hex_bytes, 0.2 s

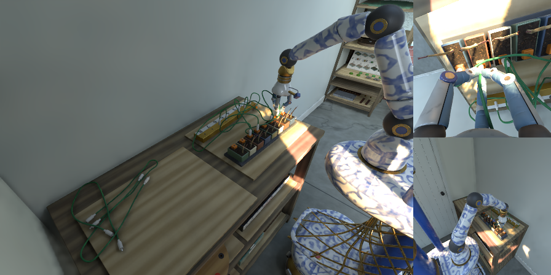R 332 588 940, -1 100 1, -100 -1 1, 0, tips 0 -13 146, 5 3 146, -4 2 146. Base. Camera 1537, -2 63 78, 100 3 0

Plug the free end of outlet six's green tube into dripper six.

7FE7FE80480180A7FBFE7800800800800800800800800800800800800
